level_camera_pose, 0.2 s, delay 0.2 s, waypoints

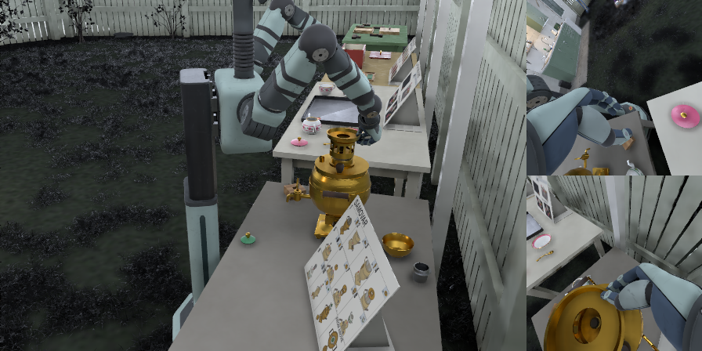R 314 559 1436, -44 63 64, 88 46 14, 0, tips 18 35 104, 17 44 106, 3 42 103, -10 36 100. L 161 534 1959, 13 99 2, 97 -13 21, 35, tips 13 -15 104, 20 -63 105, 6 -63 106, -8 -33 55. Base. Camera 1611, 0 44 90, 100 0 0
R578640609456563564588546514000t500500500i500500500m500500500r500500500 L540634740513599502597487521035t500500500i500500500m500500500r500500500 B500500500

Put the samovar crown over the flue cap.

R578646609456562565587546515000t503530483i499479489m502494497r500500501 L540634740513599502597487520036r500500499
